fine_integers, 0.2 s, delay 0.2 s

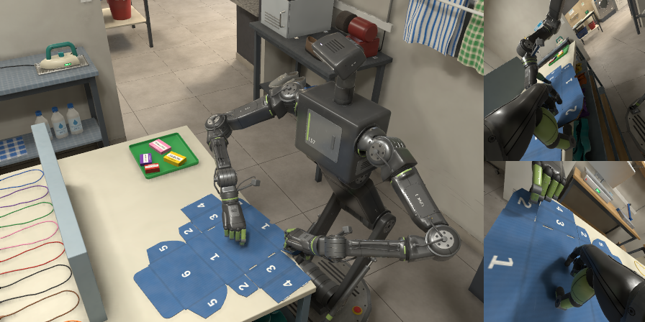R 440 -23 8, 1 1 -100, 36 93 1, 29, tips 13 16 115, 16 77 116, 6 43 73, -9 40 65, -21 39 59. L 326 146 23, 4 -32 -95, -14 94 -32, 29, tips 16 -16 107, 16 -77 107, 6 -44 74, -10 -40 66, -21 -39 60. Base. Camera 1084 892 1180, -47 -65 -60, -81 59 0
44001,-2252,809,5726,30777,133,2945,1328,1556,11460,1588,7669,11595,626,4332,7287,-944,3998,6455,-2148,3909,5874,32582,14554,2339,-2237,30766,-5088,2884,1639,-1644,10672,1603,-7694,10747,602,-4364,7392,-978,-4031,6586,-2122,-3871,5989,0,0,0

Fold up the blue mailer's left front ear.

43706,-2583,-645,5784,30903,-56,3937,1562,973,11679,1521,8417,11791,628,4333,7299,-948,3992,6450,-2102,3909,5804,32905,11516,6447,-2268,29718,-8748,2684,1552,-1873,10599,1585,-7657,10727,601,-4334,7397,-982,-4031,6620,-2050,-3870,5943,6,-6,0
